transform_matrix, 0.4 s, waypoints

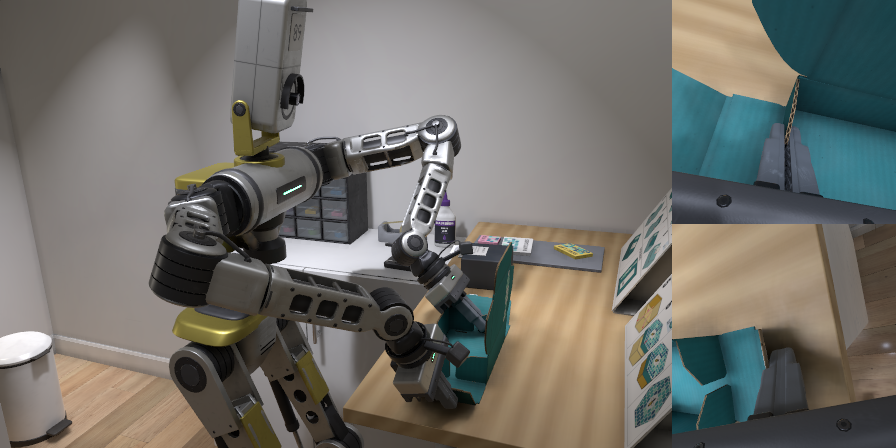R 493 -207 887, 33 41 -85, 3 -91 -42, 0. L 484 76 887, 72 1 -69, 1 -100 0, 2. Base. Camera 715 -1044 1450, -42 86 -29, 90 43 -4
right matrix: 0.944 0.033 0.328 0.493 -0.111 -0.905 0.410 -0.207 0.311 -0.424 -0.851 0.887; gripper: 0.000
left matrix: 0.690 0.010 0.723 0.484 0.006 -1.000 0.007 0.076 0.723 0.000 -0.690 0.887; gripper: 0.002
base: 0.000 0.000 0.000

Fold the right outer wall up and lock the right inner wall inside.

right matrix: 0.945 0.032 0.326 0.491 -0.111 -0.905 0.410 -0.171 0.309 -0.424 -0.851 0.922
left matrix: 0.694 0.011 0.720 0.484 0.010 -1.000 0.005 0.076 0.720 0.003 -0.694 0.885; gripper: 0.000
